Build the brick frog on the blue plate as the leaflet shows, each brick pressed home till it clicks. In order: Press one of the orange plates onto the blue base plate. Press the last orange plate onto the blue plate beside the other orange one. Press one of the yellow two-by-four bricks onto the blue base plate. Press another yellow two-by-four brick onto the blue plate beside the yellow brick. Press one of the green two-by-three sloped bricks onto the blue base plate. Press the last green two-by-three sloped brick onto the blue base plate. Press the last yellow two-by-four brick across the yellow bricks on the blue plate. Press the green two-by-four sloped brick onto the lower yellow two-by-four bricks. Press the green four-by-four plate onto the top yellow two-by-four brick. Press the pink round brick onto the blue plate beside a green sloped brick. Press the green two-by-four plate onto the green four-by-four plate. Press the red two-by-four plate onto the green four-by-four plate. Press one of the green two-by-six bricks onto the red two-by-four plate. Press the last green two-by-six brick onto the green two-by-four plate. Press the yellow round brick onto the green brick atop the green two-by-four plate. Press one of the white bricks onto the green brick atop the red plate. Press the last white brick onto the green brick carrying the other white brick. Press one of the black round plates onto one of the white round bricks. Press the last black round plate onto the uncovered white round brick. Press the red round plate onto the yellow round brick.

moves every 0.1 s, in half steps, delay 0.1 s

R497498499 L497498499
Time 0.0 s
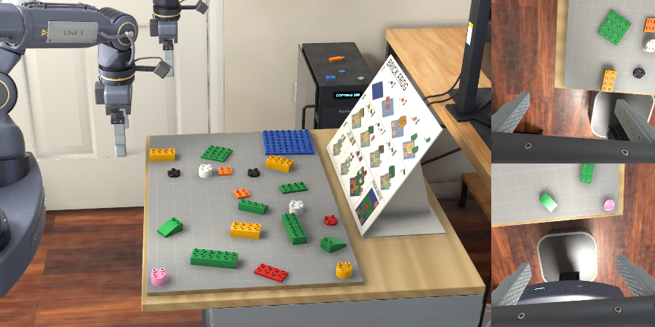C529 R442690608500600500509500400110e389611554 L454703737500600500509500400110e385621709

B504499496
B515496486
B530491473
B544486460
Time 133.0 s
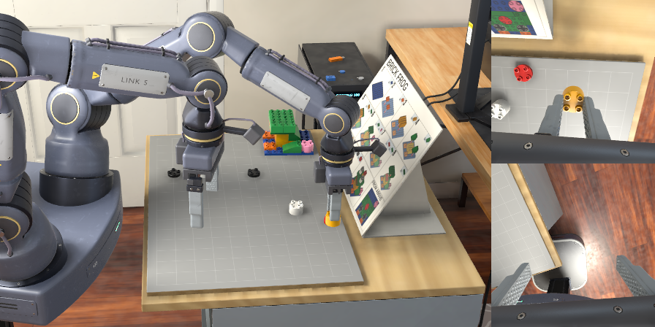C529 R486690547500600500483500401110e412612529 L549736617500600500505500400025e483646643

L478482626
L477482629
L478482626
L478484626
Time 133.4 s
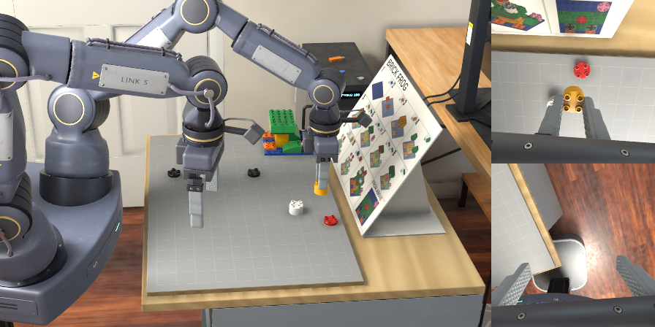C529 R486690547500600500483500401110e412612529 L545732644500600500505500400025e478639660

L477482629
L477482627
L478482626
L478484624
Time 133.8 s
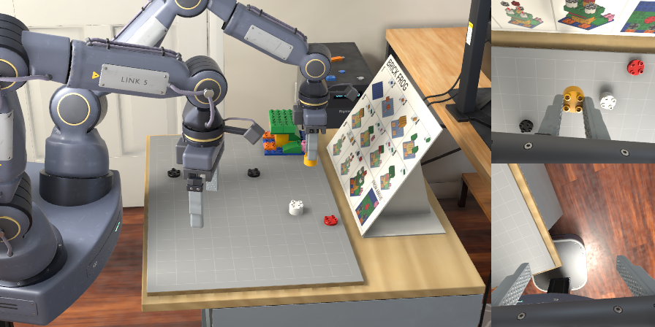C529 R486689548500600500483500401110e412612529 L541729670500600500505500400025e471635673

L477482629
L478484624
L478486626
L477490629
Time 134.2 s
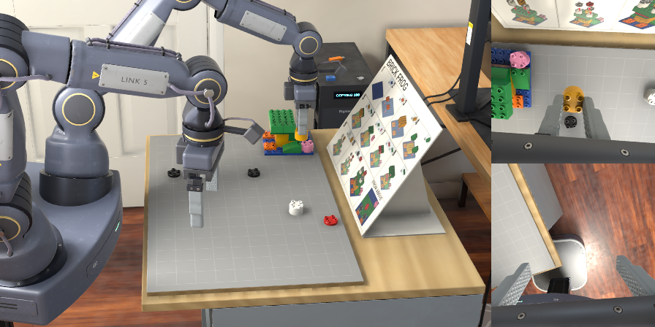C529 R486690548500600500483500401110e412612529 L537726697500600500505500400025e466634683

L478492624
L478496618
L479500609
L486510582
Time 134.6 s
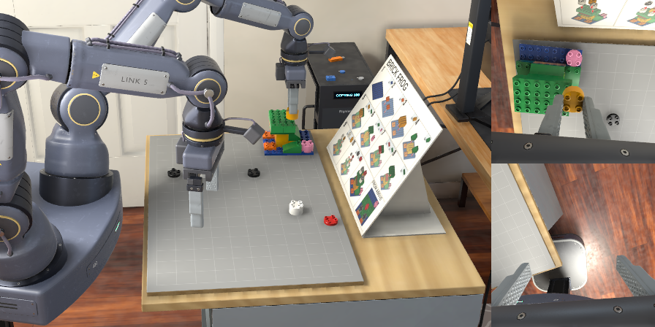C529 R486689548500600500483500401110e412612529 L532725722500600500505500400025e464638692

L491518551
L495516525
L496510508
hold
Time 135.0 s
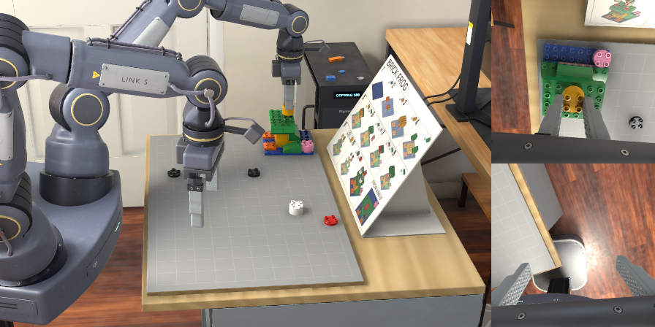C529 R486689548500600500483500401110e412612529 L531728732500600500505500400025e465643697

hold
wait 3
L499496496
hold
L499496496500502500500
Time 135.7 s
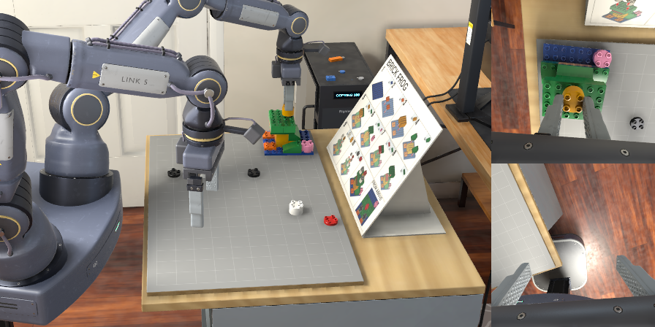C529 R486689548500600500483500401110e412612529 L531728732500600500505500400025e465643697

hold
hold
L497504499
L497510499
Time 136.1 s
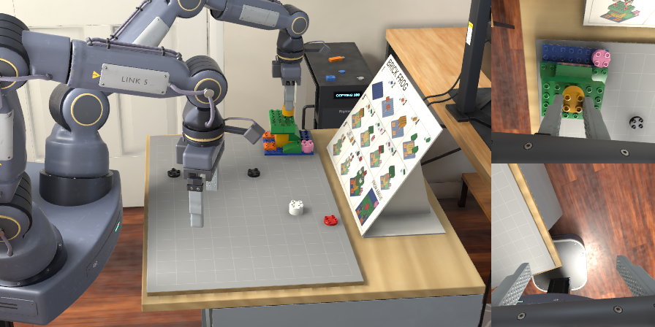C529 R486689548500600500483500401110e412612529 L531728731500600500504500400025e465643697

L497510499
L497508499
L497512499
L497516499
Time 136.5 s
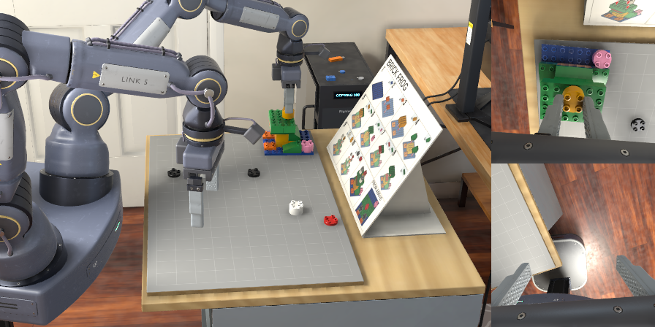C529 R486689548500600500483500401110e412612529 L531730731500600500505500400025e466644697

L497518499
hold
hold
L497506499498500501510
L497500499498500501509
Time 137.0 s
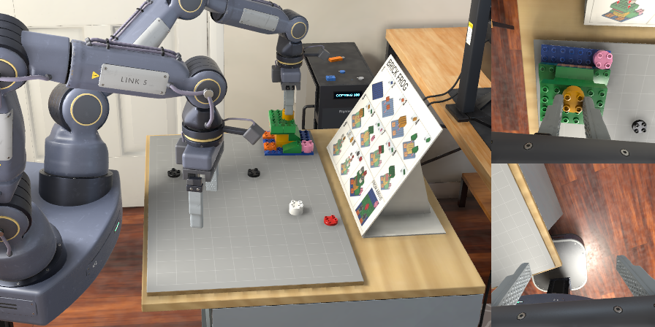C529 R486690547500600500483500401110e412612529 L531731731500600500505500400025e466644697

hold
L497498499
hold
L497496499
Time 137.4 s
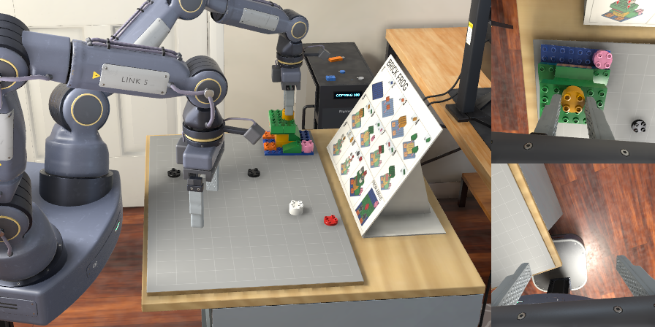C529 R486690548500600500483500401110e412612529 L531731731500600500505500400034e466644697

L499480490
L499466477502498499495
L500464446502488499500
L500474414500476500500
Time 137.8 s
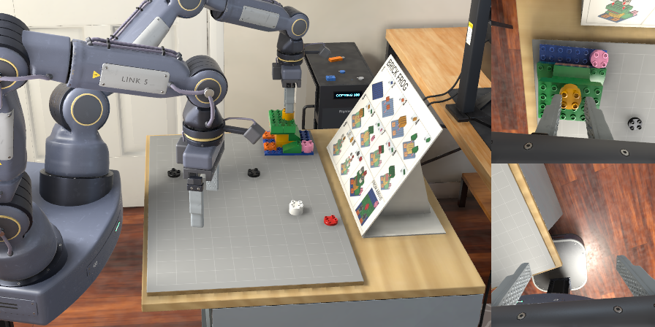C529 R486689548500600500483500401110e412612529 L531728730500600500505500400029e465642696

L502484391500462500500
L499494383500454500500
L499502383500452500500
L501506380500450500500
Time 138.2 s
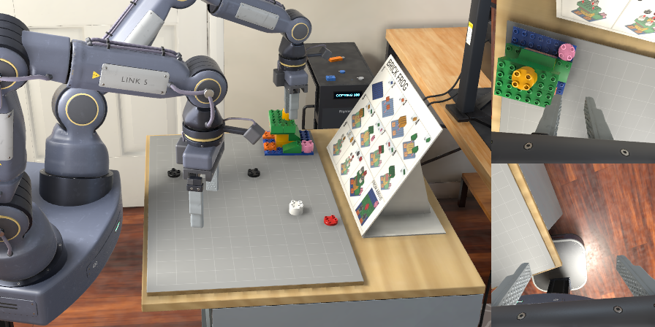C529 R486690548500600500483500401110e412612529 L532725710500600500529500404029e463634687

L501516382500448500500
L500526387498448501500
L500534387498448501500
L501538389500450500500e523504453
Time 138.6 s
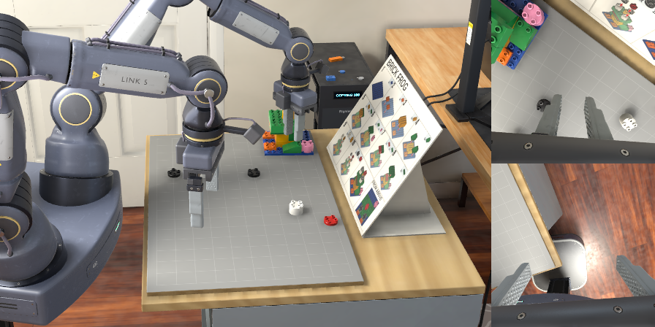C529 R486689548500600500483500401110e412612529 L532729685500600500561500421029e465630676

L501540389500450500500e526508448
L500540391499450498500
L502538399499450498500
L499538410500450500500
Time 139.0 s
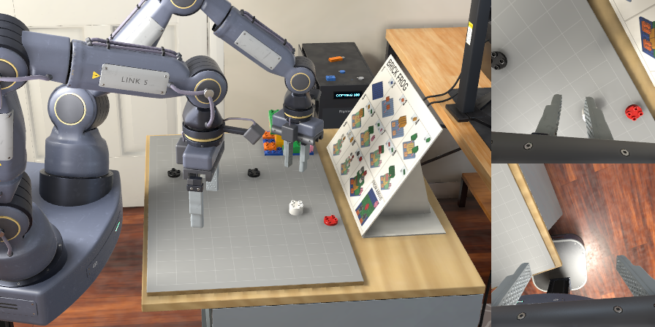C529 R486690548500600500483500401110e412612529 L533737662500600500585500448029e470631665

L500538433500458500500
L500534460499468498500
L499522484499482498500
L498512494
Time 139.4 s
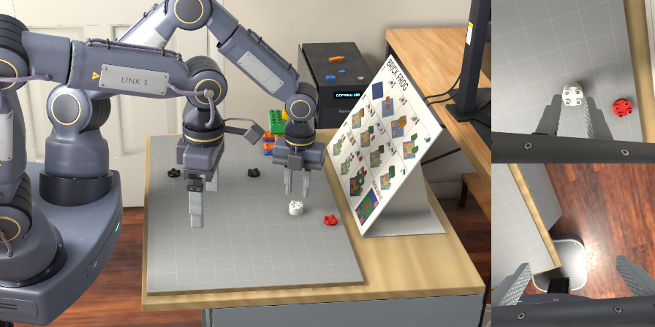C529 R486690547500600500483500401110e412612529 L533745648500600501597500475029e474634655

hold
L498500501
hold
hold
hold
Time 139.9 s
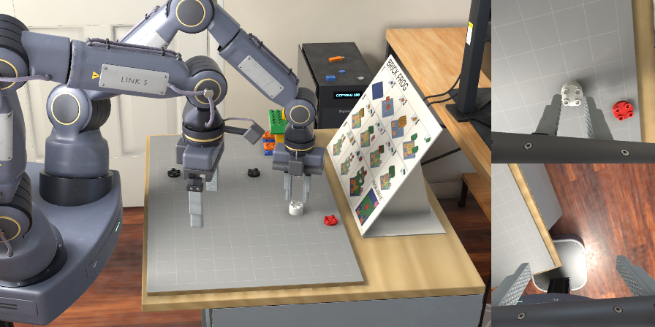C529 R486690547500600500483500401110e412612529 L533747647500600500598500478029e475635654

hold
L499500503
hold
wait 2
L496506501500492500500
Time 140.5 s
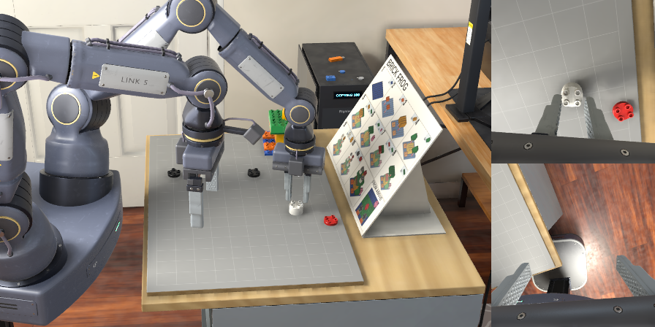C529 R486690547500600500483500401110e412612529 L533747647500600500598500478029e475635654

L494514502498484501500
L496518501498486501500
L498516501500494500471
hold
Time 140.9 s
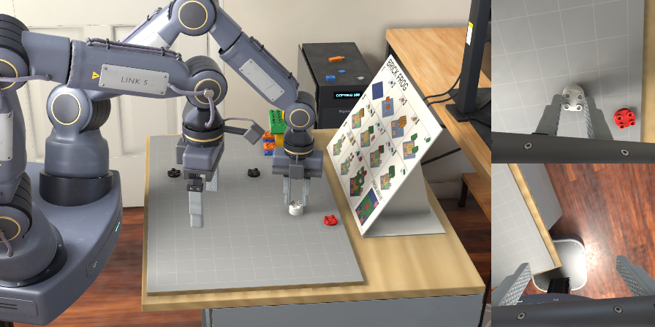C529 R486690547500600500483500401110e412612529 L533750648500600500599500486029e476636654

hold
L498500501
hold
hold
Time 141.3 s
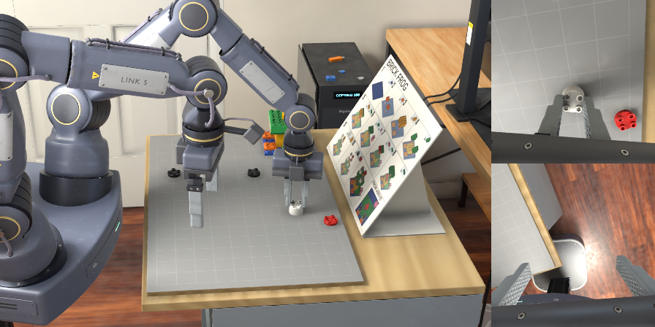C529 R486690547500600500483500401110e412612529 L533751647500600500599500486025e477637653

L498496501
L498476501
L497452505500502500500
L495432531500514500500
L490426564500530500500
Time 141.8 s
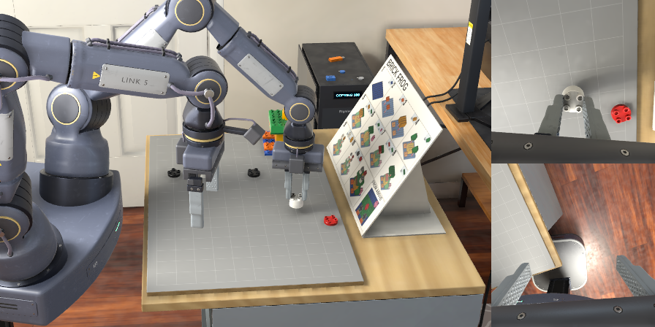C529 R486690547500600500483500401110e412612529 L532744648500600500599500484025e475634654

L485436595500546500500
L483446614500556500500
L484454622501562502500
L484454624501564502500
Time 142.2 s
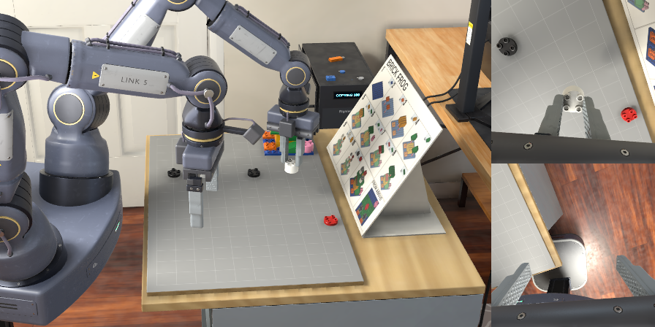C529 R486690547500600500483500401110e412612529 L530732669500600500588500452025e466628666

L484456622500562500500
L483458620500560500500
L484464622500562500500
L483472627502564499500
